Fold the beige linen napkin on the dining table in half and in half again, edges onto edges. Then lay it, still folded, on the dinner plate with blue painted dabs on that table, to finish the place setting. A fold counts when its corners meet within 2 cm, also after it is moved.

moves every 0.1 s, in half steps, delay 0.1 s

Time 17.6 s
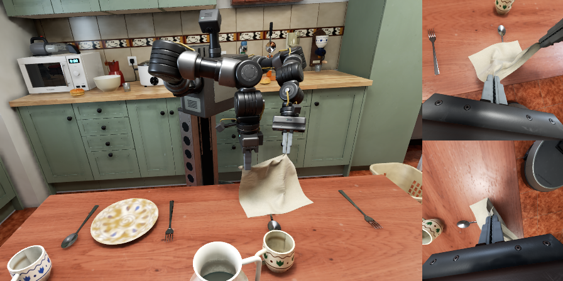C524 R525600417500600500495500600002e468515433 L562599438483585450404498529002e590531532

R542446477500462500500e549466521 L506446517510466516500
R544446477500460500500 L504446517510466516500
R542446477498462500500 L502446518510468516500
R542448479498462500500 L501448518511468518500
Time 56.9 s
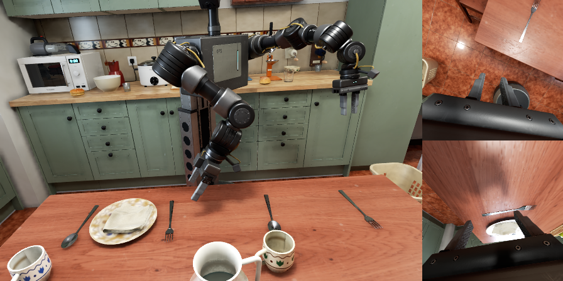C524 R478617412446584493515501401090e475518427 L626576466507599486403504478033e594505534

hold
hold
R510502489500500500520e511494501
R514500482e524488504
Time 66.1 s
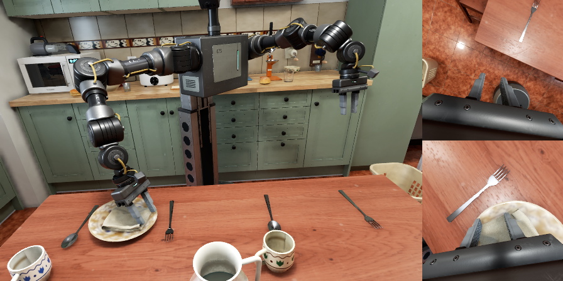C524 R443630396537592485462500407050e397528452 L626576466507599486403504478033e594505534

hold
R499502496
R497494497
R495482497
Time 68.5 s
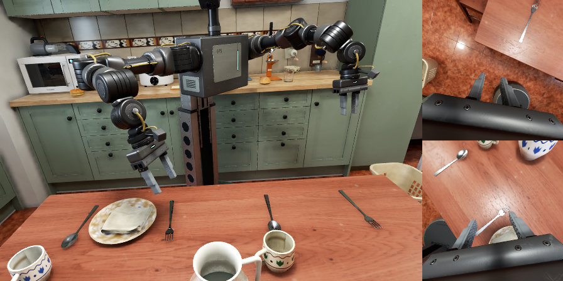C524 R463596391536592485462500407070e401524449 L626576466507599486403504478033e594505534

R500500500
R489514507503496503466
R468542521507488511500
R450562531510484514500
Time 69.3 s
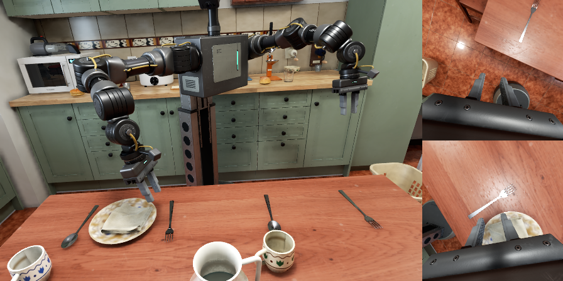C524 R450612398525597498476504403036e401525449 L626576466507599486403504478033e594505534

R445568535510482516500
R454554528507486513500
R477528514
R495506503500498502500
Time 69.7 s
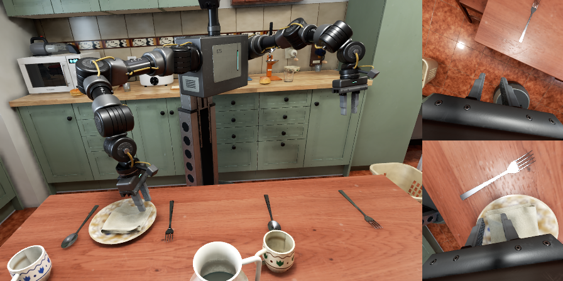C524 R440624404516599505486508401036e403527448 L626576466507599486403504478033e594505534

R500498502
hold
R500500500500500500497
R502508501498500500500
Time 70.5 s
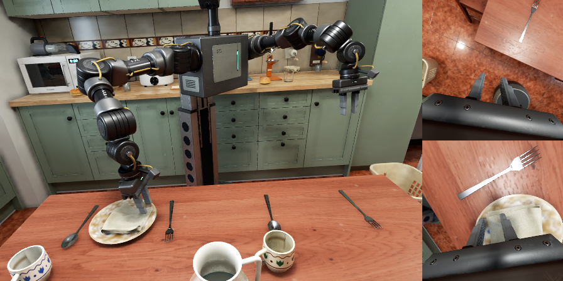C524 R441628405514599504487506401033e403527447 L626576466507599486403504478033e594505534

R502504501
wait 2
R500500500500500500495
R498502500500500500488
hold
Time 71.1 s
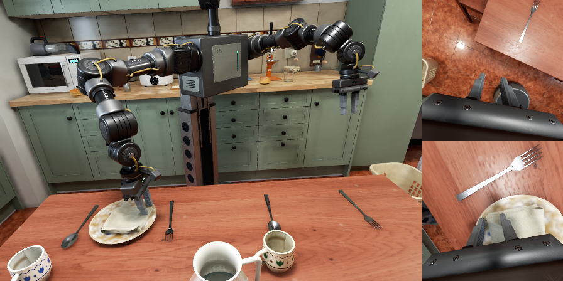C524 R441629405514599503486505401033e403527447 L626576466507599486403504478033e594505534

R498500500498500500490
R500498500498500500490
R502498500500500500494
R500500500500500500494
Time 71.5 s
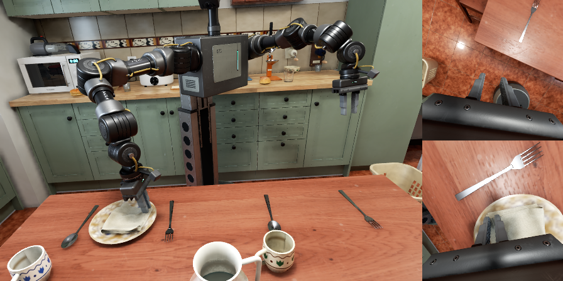C524 R441629405514599502486504401011e403527447 L626576466507599486403504478033e594505534

hold
hold
R500498500
hold
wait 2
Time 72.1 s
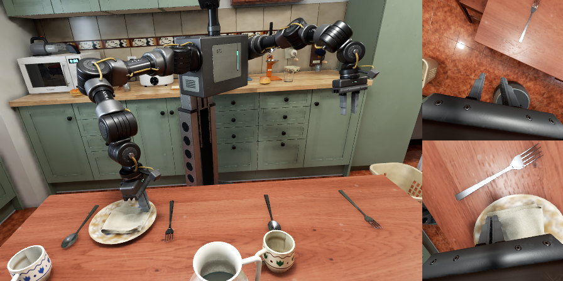C524 R441629405514599502486504401002e403527447 L626576466507599486403504478033e594505534

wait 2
R500476502
R500452500
R498432499497504503500
R493422498493508506500
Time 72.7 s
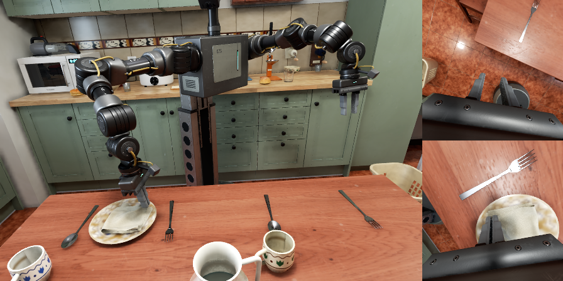C524 R440623405514599502486504401002e401526449 L626576466507599486403504478033e594505534

R488408495488514509500
R483402492485518512500
R485416489486518512500
R488440493490514509500
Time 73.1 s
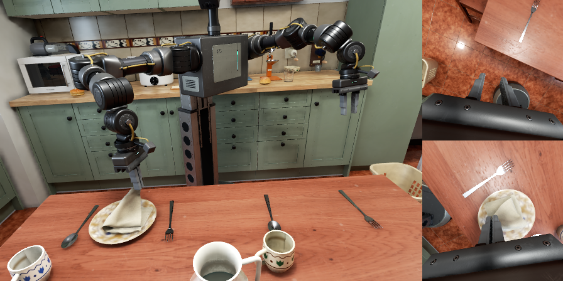C524 R438605403507599492476493403002e396524454 L626576466507599486403504478033e594505534

R492456494491510506500
R492460494493508506500e497484503 Le500500500
R493460496493508506500e500468502 Le500500500
R491456498493510506500e501458504
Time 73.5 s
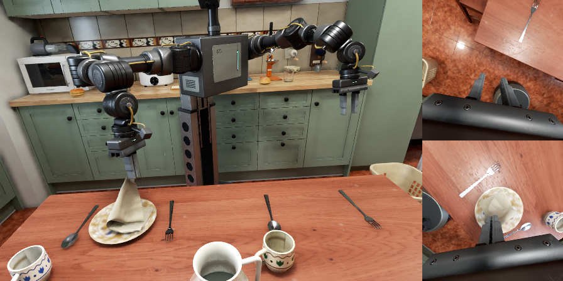C524 R436595402502599485469487406002e394522455 L626576466507599486403504478033e594505534

R495446497491514504500e500452506
R497436495488516503500e500446508
R499434496486518503500e501444510
R503414497483528498500e498438517
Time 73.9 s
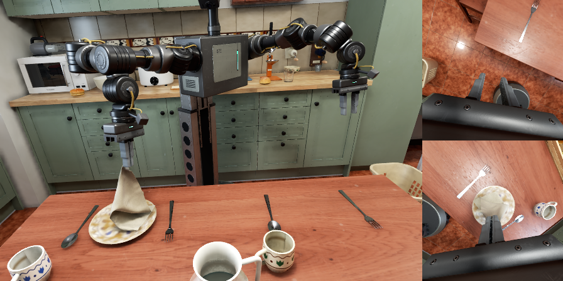C524 R435584401497598479460479411002e394513456 L626576466507599486403504478033e594505534

R510392498479542491500e496424526
R514382498476548486500e500410533
R518382499475548484500e510394539
R522390498475548484500e523384542
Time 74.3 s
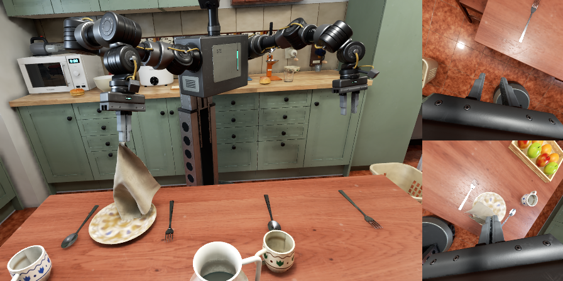C524 R437562401495594465435470430002e394497461 L626576466507599486403504478033e594505534

R524402498475550484500e536382543
R535430501482550478500e541402533
R547458505491548471500e541424523
R558476508495548466500e534454506
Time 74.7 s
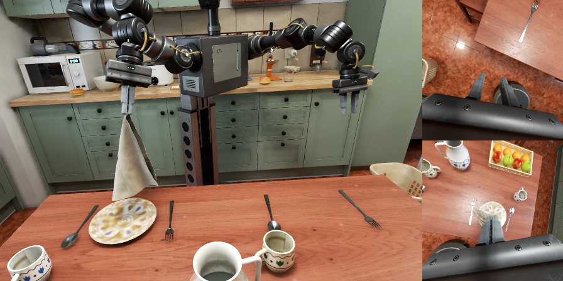C524 R443545401493589454412473461002e400474469 L626576466507599486403504478033e594505534

R566484510497548464500
R573486512499548463500
R578486513499548463500
R582486514499548463500
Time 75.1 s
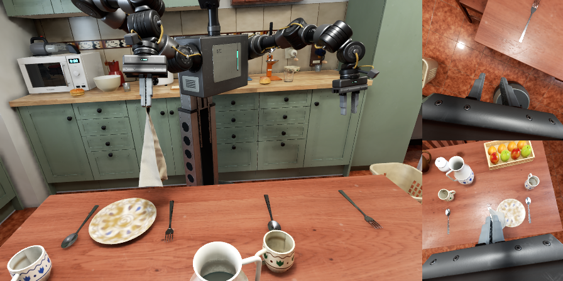C524 R457541403499589454400496494002e407468468 L626576466507599486403504478033e594505534

R585488518499548463500
R585490518499548463500
R585490518498548461500
R585490518498548461500e543488481
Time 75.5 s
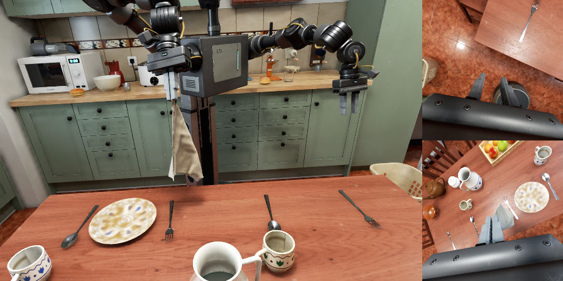C524 R474539406506588452406521528002e415464464 L626576466507599486403504478033e594505534

R583492518499546463500
R584496520505546464500
R586498521512548464500
R586502523516548465500
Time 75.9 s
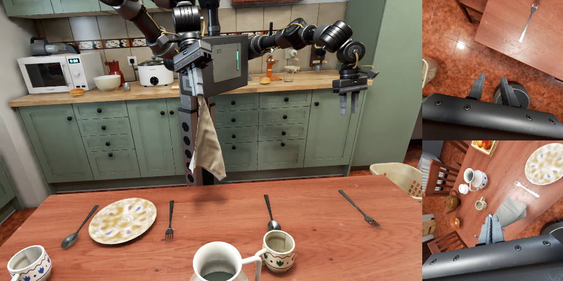C524 R491538410512586450429542556002e426460461 L626576466507599486403504478033e594505534

R587504525516546465500e556494477
R585504528515544463500e548508471
R585504528515546463500e549508473
R587506527518546465500e550514471
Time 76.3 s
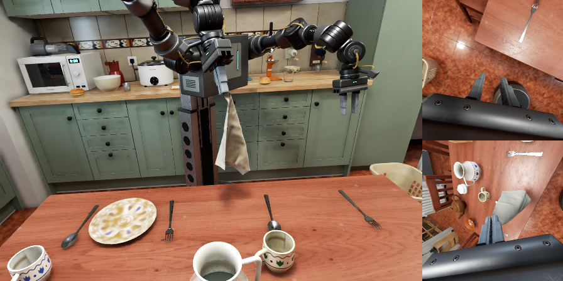C524 R509539415518588455463548579002e438458457 L626576466507599486403504478033e594505534

R587506527518546465500e551514475
R587504527518546465500e551516475
R585502526516546465500e551516475
R581504527516546465500e552514478
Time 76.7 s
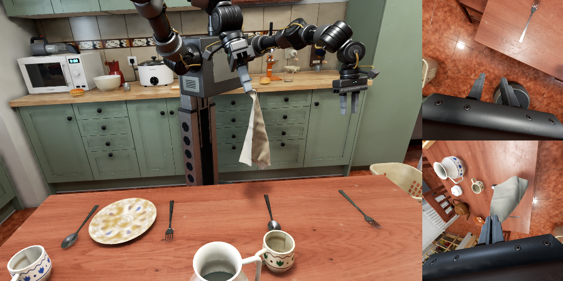C524 R527540421525588459503542591002e450460452 L626576466507599486403504478033e594505534

R579504525516544465500e550520477
R572502525517538469500e547518484
R566500523516534475500e546518484
R561500522517530479500e546518486
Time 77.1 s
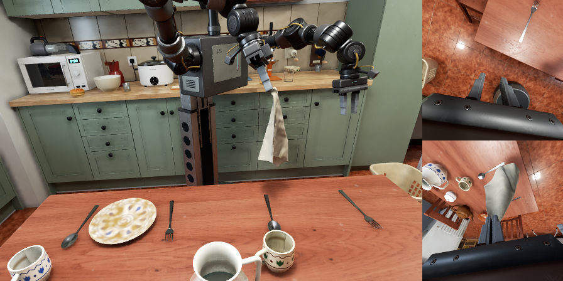C524 R543540426533586460538527589002e461464448 L626576466507599486403504478033e594505534

R559500522516526482500e545514491
R557500521516526482500e544510495
R554500519514526482500e540512496
R534500512510516489500e526512496
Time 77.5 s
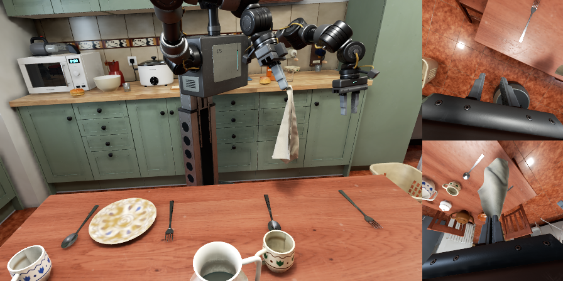C524 R555540430536586463557511581002e470467446 L626576466507599486403504478033e594505534

R514500505505506495500
hold
hold
hold
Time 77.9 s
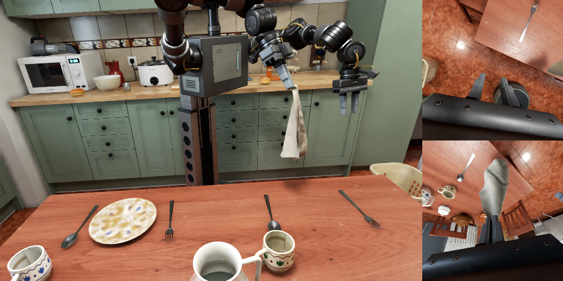C524 R558540431538585464562506578002e474468445 L626576466507599486403504478033e594505534

hold
hold
hold
hold
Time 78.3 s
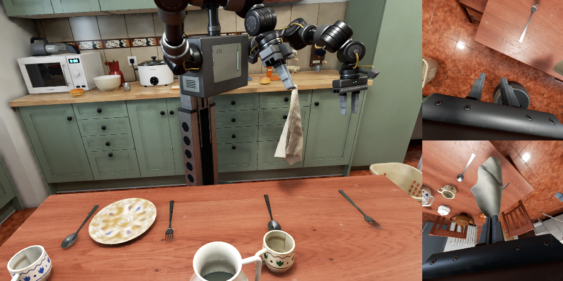C524 R558540431538585464562506578002e473468445 L626576466507599486403504478033e594505534

hold
hold
hold
hold
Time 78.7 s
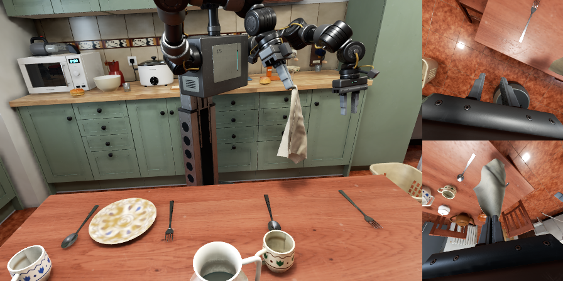C524 R558540431538585464562506579002e473468445 L626576466507599486403504478033e594505534

hold
hold
hold
hold
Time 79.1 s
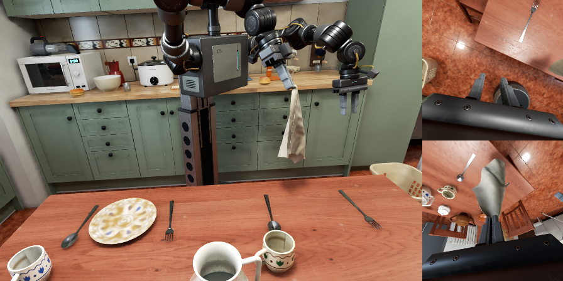C524 R558540431538585464562506579002e473468445 L626576466507599486403504478033e594505534

hold
hold
hold
hold
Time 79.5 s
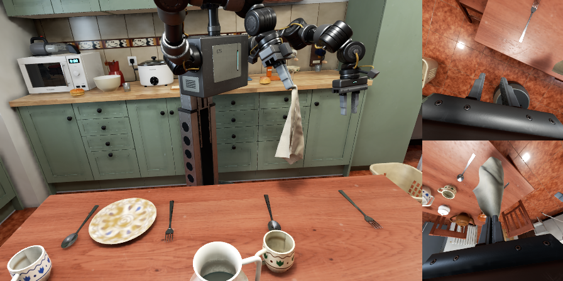C524 R558540431538585464562506579002e473468445 L626576466507599486403504478033e594505534

hold
hold
hold
hold
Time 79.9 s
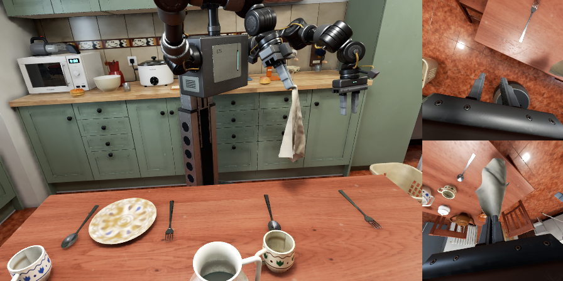C524 R558540431538585464562506579002e473468445 L626576466507599486403504478033e594505534

hold
hold
hold
hold
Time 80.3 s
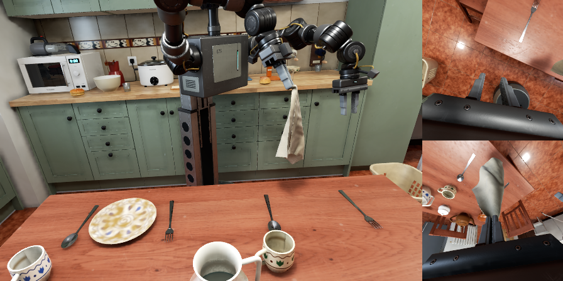C524 R558540431538585464562506579002e473468445 L626576466507599486403504478033e594505534

hold
hold
hold
hold
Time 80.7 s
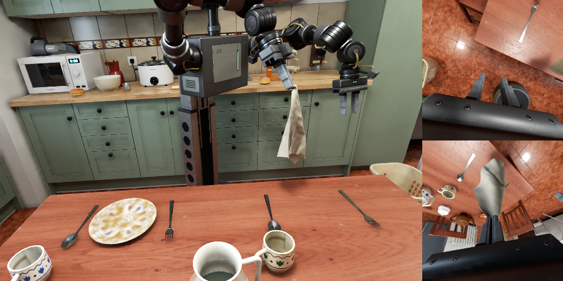C524 R558540431538585464562506579002e473468445 L626576466507599486403504478033e594505534

hold
hold
R500498500
R495494495498500500500
R484486487496498501500
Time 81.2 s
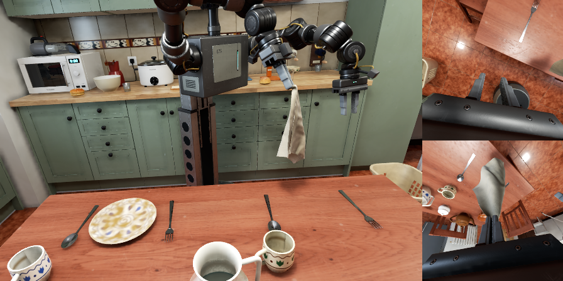C524 R558540431538585464562506579002e473468445 L626576466507599486403504478033e594505534

R469476477494494500500e457490503
R454464466491492498500e437488504
R440456458489490497500e419488506
R429452454487488497500e405492510
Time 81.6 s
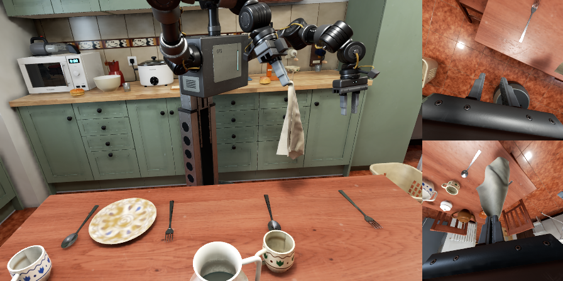C524 R553536426539584462559509580002e466467446 L626576466507599486403504478033e594505534

R418452455484486496500e392498513
R413454458483484496500e382508516
R410458463480480495500e378522516
R412466471478476493500e374538517
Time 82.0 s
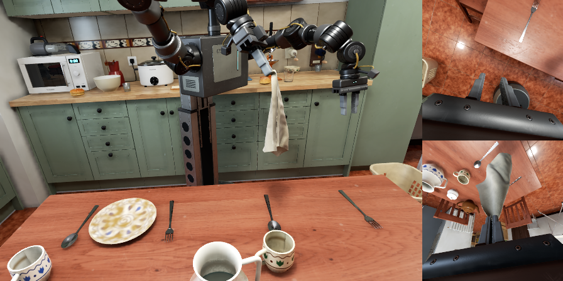C524 R537526417546578457551516584002e444466448 L626576466507599486403504478033e594505534

R419474481478472493500e378552516
R432484491479470491500e388568514
R445492502479468491500e398582512
R459498510481466488500e413592508
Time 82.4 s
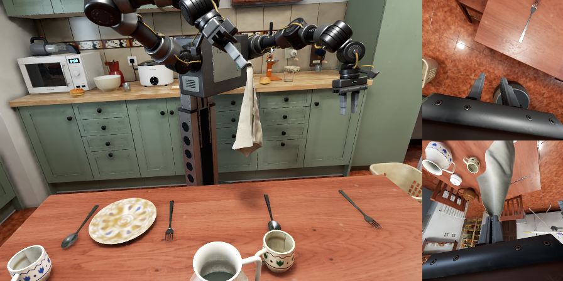C524 R520521413558569456535527590002e419477451 L626576466507599486403504478033e594505534

R475500517482464488500e433594503
R489502521484464487500e448596497
R499504527485464489500e467592492
R508502531487464489500e479582491
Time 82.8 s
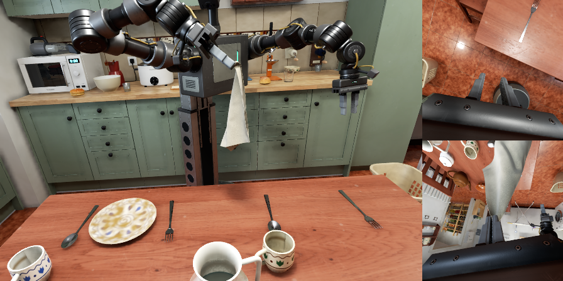C524 R514521416574558465515537592002e404496452 L626576466507599486403504478033e594505534

R515502533489466488500e489572490
R520500536491468488500e497564488
R521498536493470489500e503548489
R521496534496474491500e504528493
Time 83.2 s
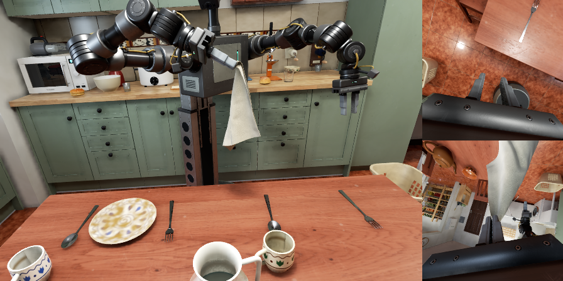C524 R516521422585548480496544590002e401512450 L626576466507599486403504478033e594505534

R515496525496482493500e503516497
R508496515499490496500e501510498
hold
hold
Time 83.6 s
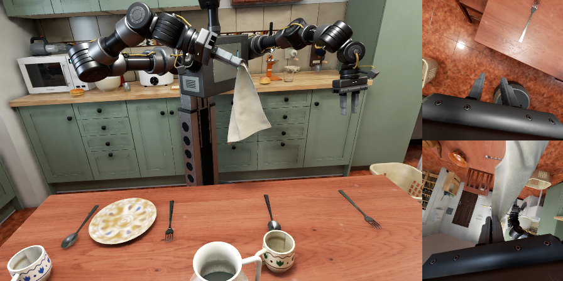C524 R519520428590544491486547587002e402516449 L626576466507599486403504478033e594505534

hold
hold
hold
hold
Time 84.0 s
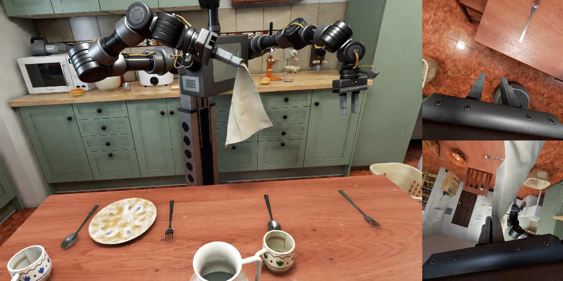C524 R519520427589544491486546587002e402516448 L626576466507599486403504478033e594505534

hold
hold
hold
hold
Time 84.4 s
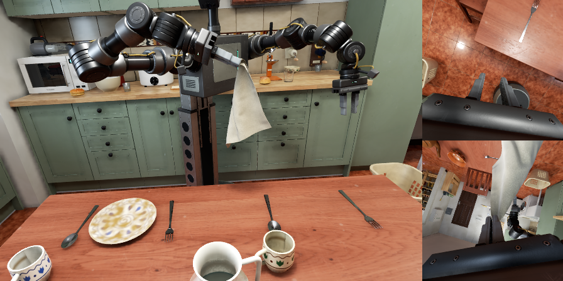C524 R519520427589544491486546587002e402516449 L626576466507599486403504478033e594505534

hold
hold
hold
hold
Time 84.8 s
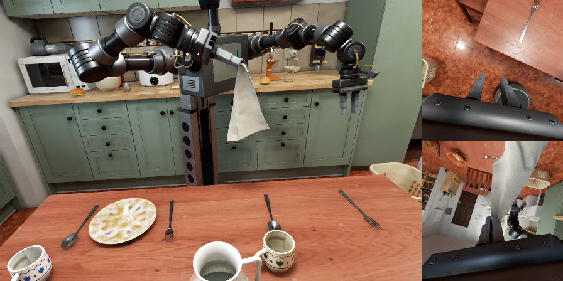C524 R519520427589544491486546587002e402516449 L626576466507599486403504478033e594505534

hold
hold
hold
hold
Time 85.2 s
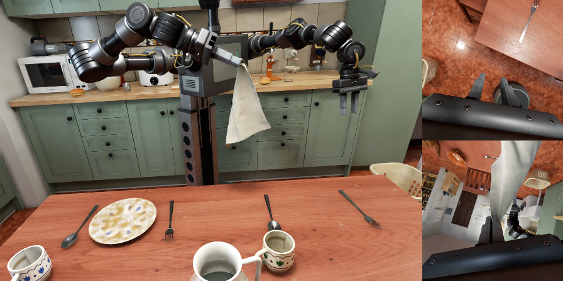C524 R519520427589544491486546587002e402516449 L626576466507599486403504478033e594505534

hold
hold
hold
hold
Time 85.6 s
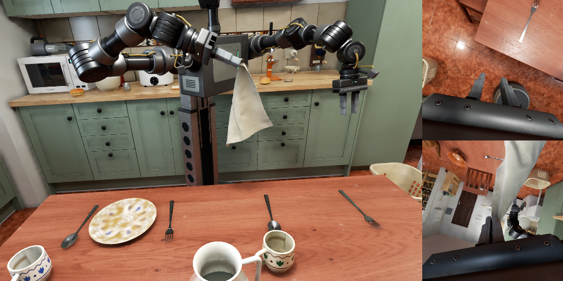C524 R519520427589544491486546587002e402516449 L626576466507599486403504478033e594505534

hold
hold
hold
hold
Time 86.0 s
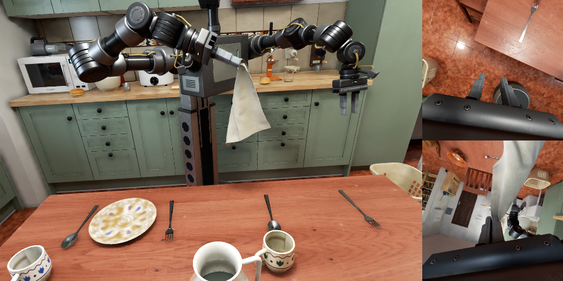C524 R519520427589544491486546587002e402516449 L626576466507599486403504478033e594505534

hold
hold
hold
hold
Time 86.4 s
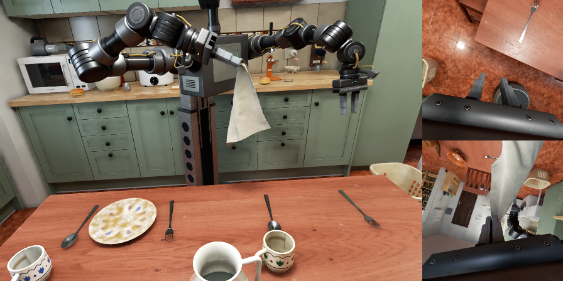C524 R519520427589544491486546587002e402516449 L626576466507599486403504478033e594505534

hold
hold
hold
hold
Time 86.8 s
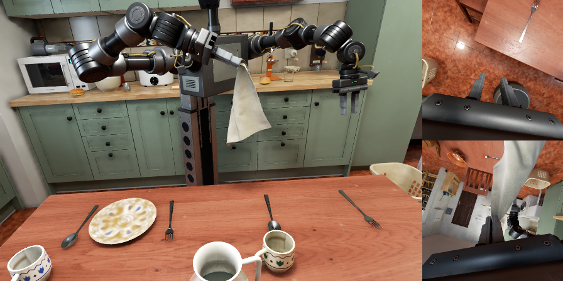C524 R519520427589544491486546587002e402516449 L626576466507599486403504478033e594505534

hold
hold
hold
hold
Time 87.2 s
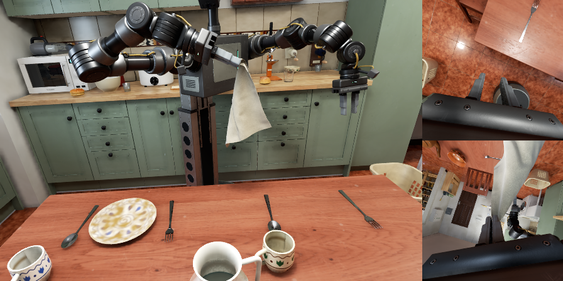C524 R519520427589544491486546587002e402516449 L626576466507599486403504478033e594505534

hold
R511530503498500492500e524588481 L484512500490504502512
R520562507498500486500 L466514494480510503500
R526586506499500482500 L455508487472514503500
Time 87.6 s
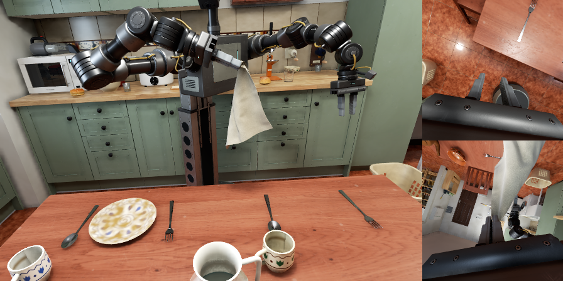C524 R520524428591540491488548587002e403522447 L624578466506598482402502479042e598504536

R529590507497500480500 L449506484466516503500
R527592508497500478500 L441508488464518503500
R525578508497502478500 L442508490464518503500
R523558502494498485500 L446510491466516504500
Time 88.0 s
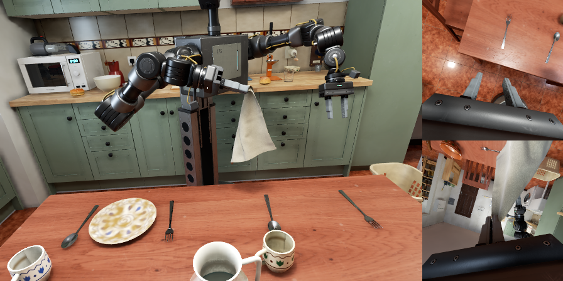C524 R525540429595529491493550586002e413558448 L615579463503593462401499489045e616505550

R521528495486490503500 L456508490474512504500
R520508489480482518500 L463508493480510503500
R515498488477480524500 L465508492482510503500
R514498488475482525500 L466510494482510502500
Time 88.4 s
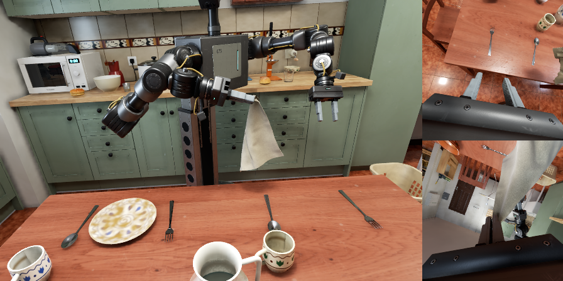C524 R530548428596529496486558580002e417565449 L604581461496583444400495500045e624510557

R514498488475482525500 L467508492482510502500
R514498488477482524500 L469508493482508502500
R515496488477482524500 L469506493482508502500
R515498488475482525500e548446463 L467508494482510502500
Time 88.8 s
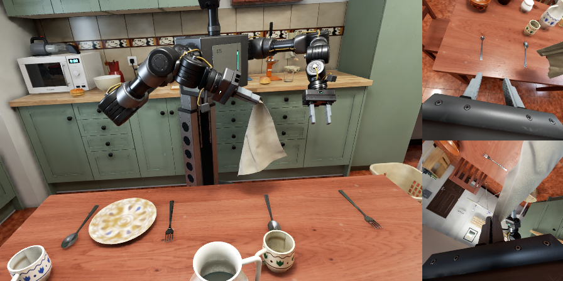C524 R533548426589545502465567566002e421551440 L598583460491575434400494507045e627516561

R515498488476480527500e551444464 L467508494482510502500
R513496486476480527500e556446467 L467508494482508502500
R515496488477482524500e561450470 L469506493482508502500
R517496487477482524500e562450474 L471506493482508501500
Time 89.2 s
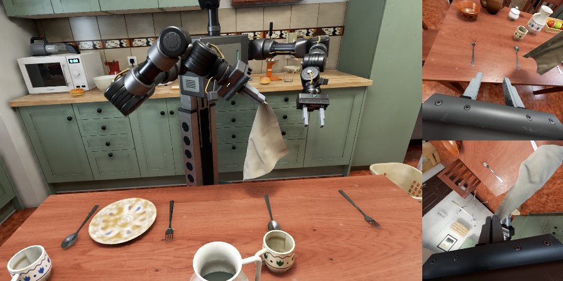C524 R536547423579561504445568548002e432540433 L591584458486566426401494514045e629523563

R517496487475482525500e554438478 L472508495482508501500
R518494489475480525500e544428485 L472506495482510502500
R515494488475480525500e539420490 L472504497482510502500
R515496488475482525500e540418494 L474504496482508502500
